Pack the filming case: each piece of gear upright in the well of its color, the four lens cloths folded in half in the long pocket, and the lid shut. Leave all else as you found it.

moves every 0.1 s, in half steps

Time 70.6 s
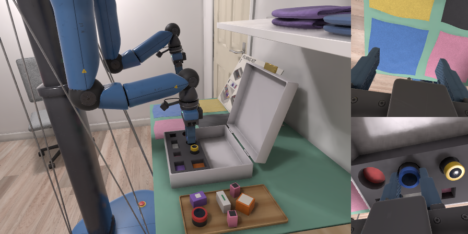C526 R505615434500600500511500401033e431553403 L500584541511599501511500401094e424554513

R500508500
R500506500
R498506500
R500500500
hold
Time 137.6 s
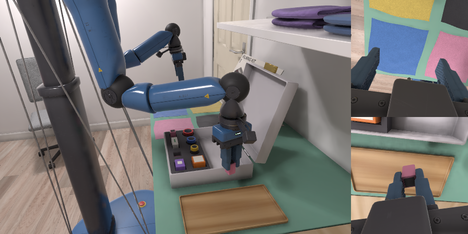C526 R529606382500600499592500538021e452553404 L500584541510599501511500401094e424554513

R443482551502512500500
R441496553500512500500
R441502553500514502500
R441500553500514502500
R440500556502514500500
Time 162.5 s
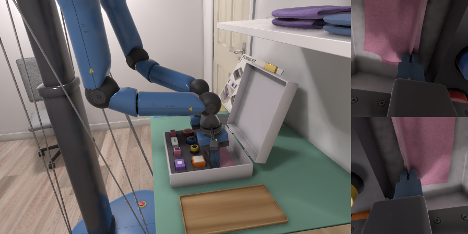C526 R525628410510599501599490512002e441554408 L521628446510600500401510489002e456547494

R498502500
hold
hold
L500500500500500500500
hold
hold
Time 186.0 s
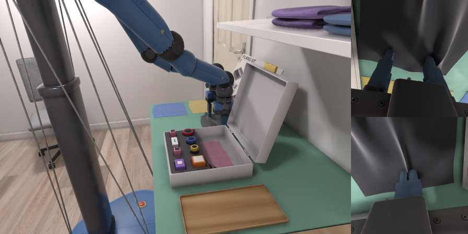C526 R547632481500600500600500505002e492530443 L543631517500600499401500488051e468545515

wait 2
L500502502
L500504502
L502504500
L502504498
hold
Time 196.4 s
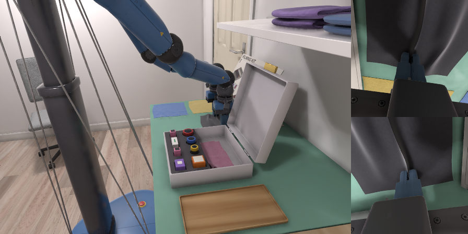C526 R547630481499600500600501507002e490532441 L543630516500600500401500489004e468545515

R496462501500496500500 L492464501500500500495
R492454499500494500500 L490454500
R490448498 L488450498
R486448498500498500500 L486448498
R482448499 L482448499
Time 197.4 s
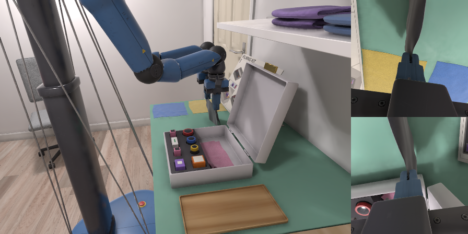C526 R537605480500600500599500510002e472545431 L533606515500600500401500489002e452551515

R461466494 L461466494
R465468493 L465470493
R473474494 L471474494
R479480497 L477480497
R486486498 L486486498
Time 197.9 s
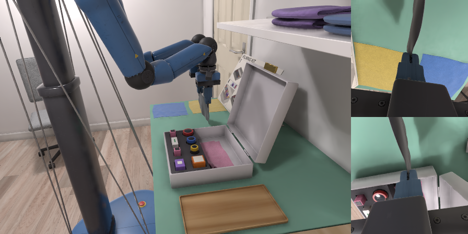C526 R528596478500600500599500510002e466548428 L523597514500600500401500489002e444552514

R490492498 L491492497
R496496499 L496496499
hold
hold
hold
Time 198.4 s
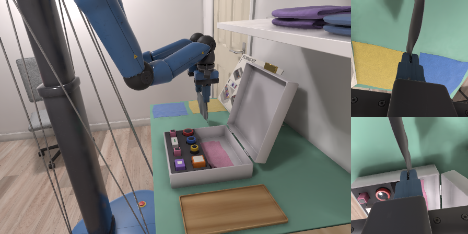C526 R526595478500600500599500510002e466548427 L522595513499600500401499489002e444553514

hold
hold
hold
hold
hold
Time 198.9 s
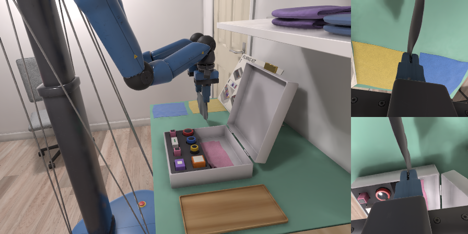C526 R526595478500600500599500510002e466548427 L522595513499600500401499489002e444553514

hold
hold
hold
R497496496 L499496496
R499492492 L501492492
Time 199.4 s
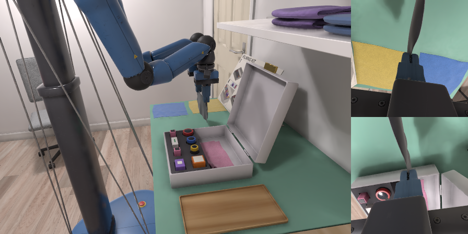C526 R526595478500600500599500510002e465548427 L522595513499600500401499489002e444553514

R500490486500498500500 L500488486500500498500
R499488482 L499486482
R498488474 L500486476
R501488465 L503486467
R504492457 L504490457
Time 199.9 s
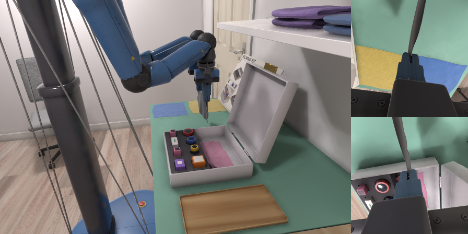C526 R526591472500600500599500511002e464549424 L522591507501600500401500489002e445552513

R504494449 L504494449
R505496441 L506496443
R507500436 L507498436
R508500434 L508498432
R506500432 L508500432
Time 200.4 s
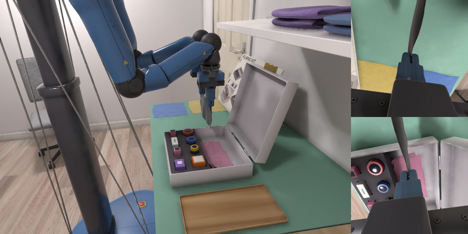C526 R528591455500600500599500511002e460551418 L524591491500600500401500489002e449552510

R506500432 L508498432
R508500430 L506498432
R508498432 L508498432
R506500432 L508500432
R508500432 L508500432
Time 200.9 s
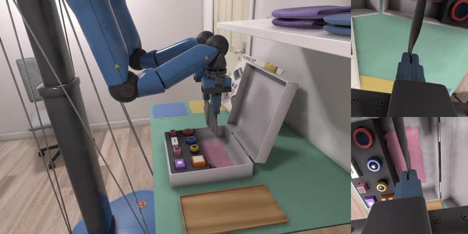C526 R530591436500600500599500511002e456552412 L526590472500600500401500489002e455549503

R508500432 L508500432
R508502432 L508500432
R512504433 L512502433
R522514444 L522514444
R532526457 L532526457
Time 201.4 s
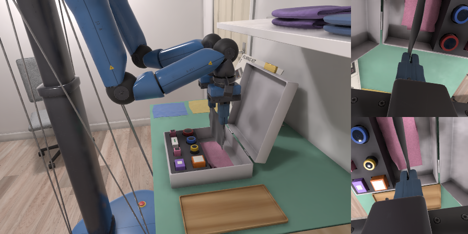C526 R533592418500600501599500511002e457552409 L530592454500600500401500489002e462545495

R538534470 L538532470
R539534480 L537534480
R532530485 L532530487
R526524488 L527524490
R519520493 L521518493
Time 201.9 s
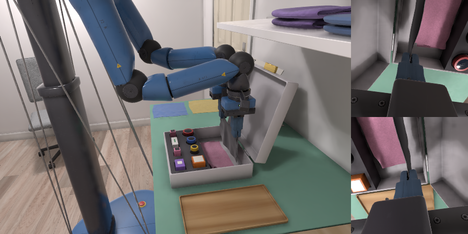C526 R543601412499600500599501511002e464551409 L539601448500600500401500489002e471540490

R514514496 L516516496
R510510497 L510512497
R508508499 L508508499
L504504499
hold
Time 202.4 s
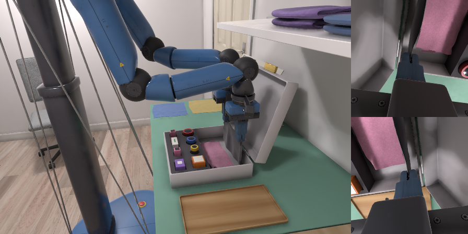C526 R546604412500600500599500511002e466550408 L542604447500600500401500489002e474538488

R500500500
hold
hold
hold
hold
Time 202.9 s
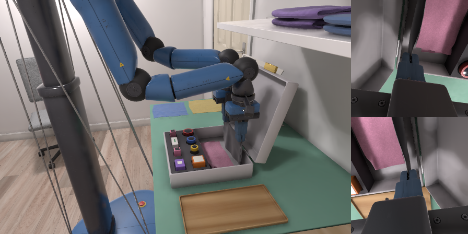C526 R546604412500600500599500511002e466550408 L542604447500600500401500489002e473538488

hold
hold
R498500500 L500500500
R496502501 L498502500
R494506499 L496506499
R494508499 L492508499
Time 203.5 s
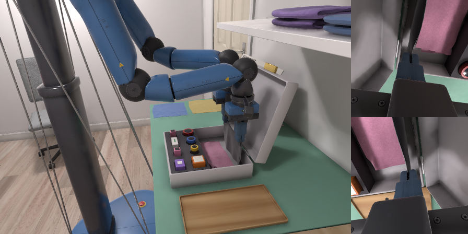C526 R545605412500600500599500511002e465550408 L542605447500600500401500489002e473538488

R492510499 L490510500
R490512500 L490512500
R486514498 L488514498
R484516498 L484516498
R482518499 L482520499
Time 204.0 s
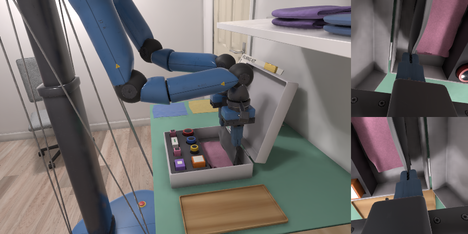C526 R542609411500600500599500511002e462551408 L538608446500600500401500489002e471540489

R480520499500500498500 L482520499500500498500
R479520497 L479520497
R479520497 L479520497
R479520497 L479520497500500498500
R479520497500500498500 L480520499
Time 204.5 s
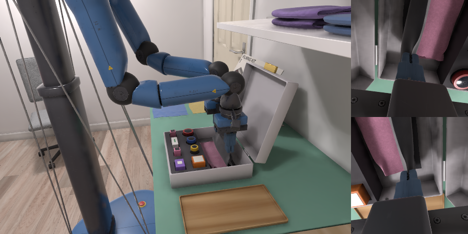C526 R536614411500600500599500511002e456552408 L533614446502600500401501489002e466542490

R479522497 L480522499
R480520499500500498500 L479520497500500498500
R480520499502500498500 L479520497
R479520497501500496500 L480520499502500498500
R479520497 L480520499501500496500
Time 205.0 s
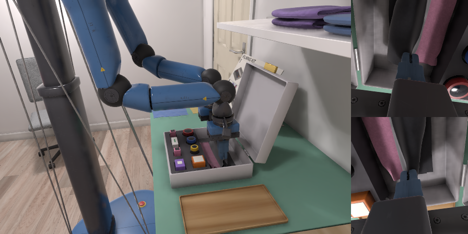C526 R531620410503600500599497511002e449553408 L527620445503600500401503489002e462544491

R479520497500500498500 L481520497
R482518499500500498500 L481518497
R484516498 L484516498500500498500
R486514498500500498500 L486516498
R488512498 L488512500
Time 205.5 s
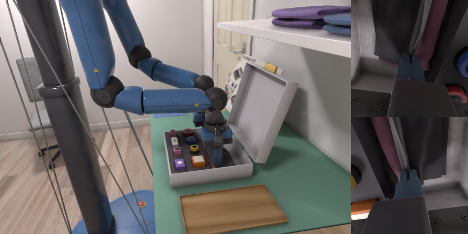C526 R526625409504600500599496511002e444554408 L523625444505600500401505489002e458546492

R490510500 L490510500
R492508499 L492508499
R494506501 L494504499
R496504501 L496502499
hold
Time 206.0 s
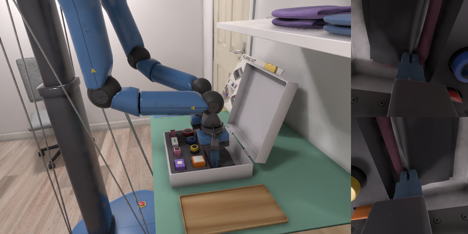C526 R524627409505600500599495511002e443554408 L521627444505600500401505489002e457546492

hold
hold
R500498500500500500513 L500500500500500500513
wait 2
R500500500
hold
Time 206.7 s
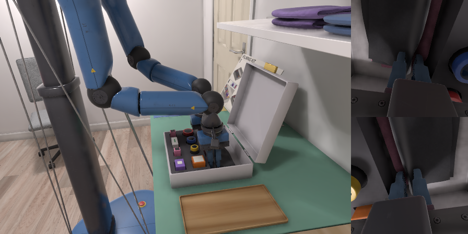C526 R524627409505600500599495511015e443554408 L520627444505600500401505489015e457546492

hold
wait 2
R498492500 L498492500
R498484500 L498484500
R498472500500500502500 L498472502500500502500
R500462502501500504500 L499462504501500504500
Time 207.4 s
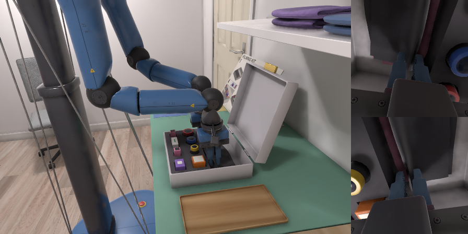C526 R524624409504600500599496511015e442554408 L520624444505600500401505489015e457547493

R505456505501500504500 L503456506499500504500
R507456509499498504500 L507456507499500504500
R510458511499500504500 L510458511501500504500
R510460511501500504500 L512460510501500504500
R507470507 L507470507
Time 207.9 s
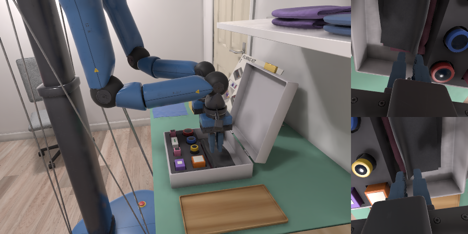C526 R525613411501600500599499511015e445554408 L522613446502600500401502489015e457547494

R505482503500500502500 L503482504
R502490502 L500492502
hold
hold
hold
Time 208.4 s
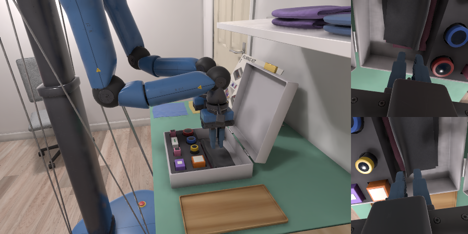C526 R526610412500600500599500511015e446554408 L523609447501600500401501489015e457547494

B500504500
B500514500
B500528500
R499496508498500500500 L499498508 B500540500
B500547501
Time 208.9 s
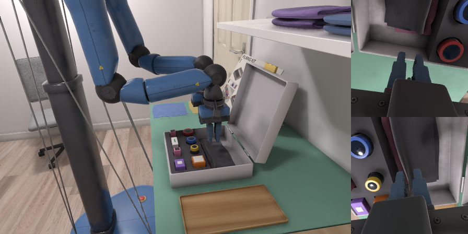C526 R525610422500600501599500511015e445554419 L522610457501600500401501489015e456547505

B500549501
B500545500
B500536500
B500522500
hold
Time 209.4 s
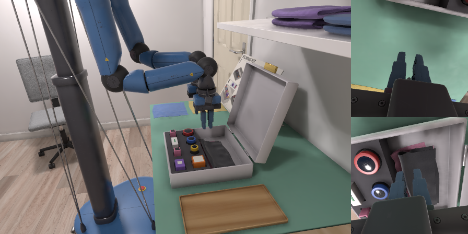C526 R523609446500600499599500511015e443554440 L519609481501600499401501489015e454547527

hold
hold
hold
hold
R499498506
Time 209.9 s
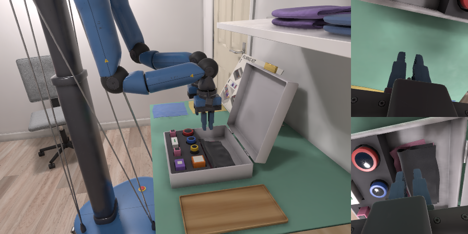C526 R523610444500600500599500511015e443554440 L519609479501600500401501489015e454547527

hold
hold
hold
R497500505500500500535 L497498505500500500535
R494498515 L494498515
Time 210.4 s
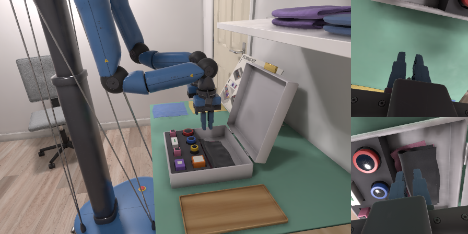C526 R522610445500600500599500511015e443554440 L519609480501600500401501489015e453547527

R492496526 L492498526
R489494534 L489496534
R484494543 L484494543
R481494551 L481492551
R477492562 L477492564
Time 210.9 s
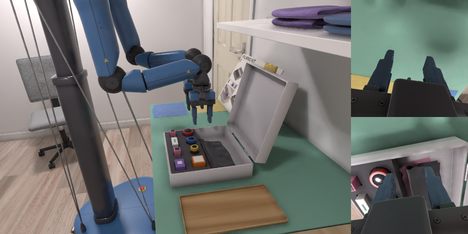C526 R518608457500600499599500511050e441554440 L515608492501600499401501489050e447550534

R472490573 L473492575
R470488583 L470490581502500502500
R471488587502500500500 L468490586
R471488587 L471490587
R471488587 L469490588
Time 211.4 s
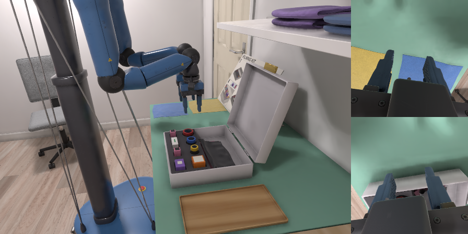C526 R511605477500600500599500511050e440554441 L507605513500600500401500489050e434553544

R469490588 L468490586
R466492586 L466492586
R464492584 L464492586
R462492587 L462494587
R460496585 L462496585
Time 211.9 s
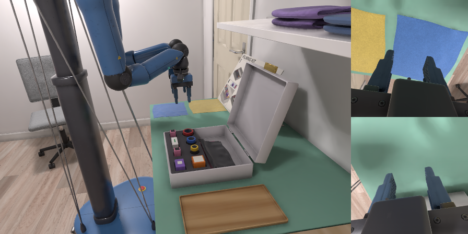C526 R500603504500600500599500511050e444553446 L497603539500600500401500489050e419553548

R460496583 L462498583
R461496581 L463498578
R463496574 L465498574
R467498566 L470498567
R474498556 L474498556
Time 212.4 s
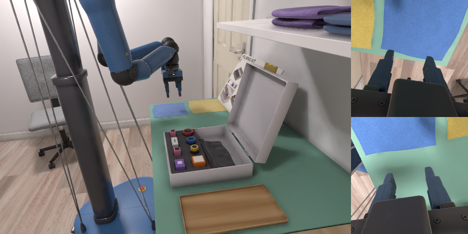C526 R490602524500600500599500511050e448552455 L487602559500600500401500489050e409552544

R480498543 L480498543
R483498533 L487500532
R487498522 L489500524
R492498517 L492500517
L495500509
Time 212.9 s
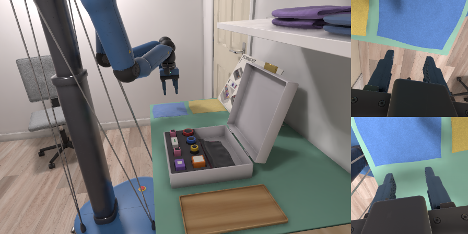C526 R487602531500600500599500511050e449551461 L483602567500600500401500489050e408552541

R498500502
hold
hold
R500504500 L500504500
R500516500e500518498 L500516500e502518500
R500532500e500536498 L500532500e502536500
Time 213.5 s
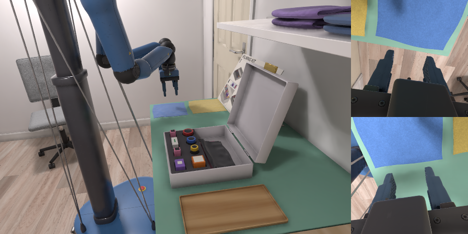C526 R486604531500600500599500511050e449552461 L483604567500600500401500489050e408553541

R500544500e500544498 L500544500e502544500
R500550500e500542498 L500550500e500542500
R500548500e500542498 L500550500e500540500
R500544500e500540498 L500542500e500540500
R500532498e500540500 L500530500e502540500
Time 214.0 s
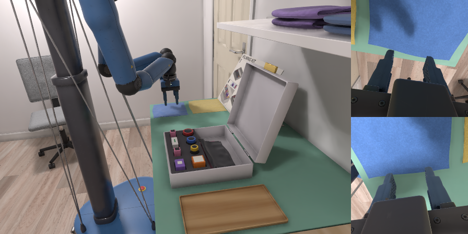C526 R487617531500600500599500511050e449564461 L483617567500600500401500489050e408565541

R500516498e500532500 L500516500e502532500
R500504500
hold
hold
hold
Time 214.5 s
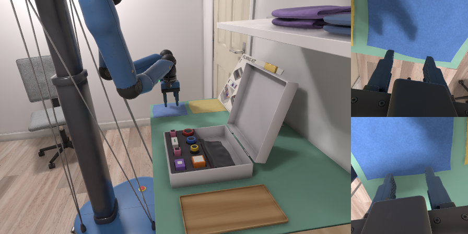C526 R486619531500600500599500511050e449568461 L483619567500600500401500489050e408569541

R500508500500502500500 L498508500
R498516500 L498516500
R498526500 L498526502
R498534500 L498534502
R500536500 L498538500
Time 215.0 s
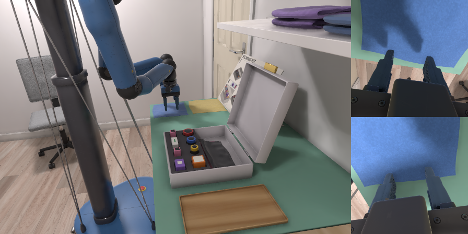C526 R486626531500600500599500510050e449568461 L483626567500600500401500489050e408569541

R500534500 L500536500498502500500
R500528500 L500528500
R500520500 L500518500500500500500
L500510500
hold
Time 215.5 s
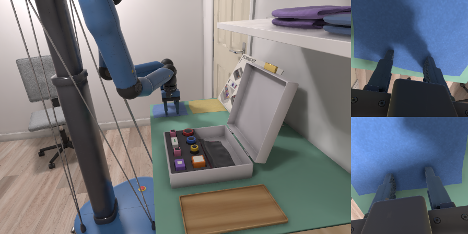C526 R486631531500600500599500510050e449568461 L483631567500600500401500490050e408569541

hold
hold
R500502500
L498502500
R500502500 L498504500
R498502500
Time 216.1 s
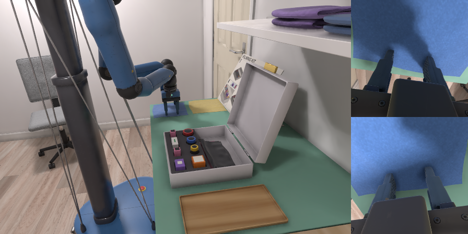C526 R486632531500600500599500510050e449568461 L483632567500600500401500490051e408569540

R498502500 L500502500
R500504500
L500504500
hold
R500504500500500500494 L500504500500500500494
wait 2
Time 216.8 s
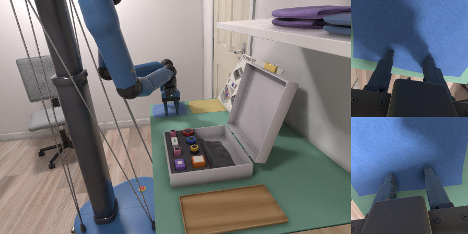C526 R486632531500600500599500510048e449567461 L483632567500600500401500490051e408569540

hold
hold
hold
R500504500500500500495 L500504500500500502494
hold
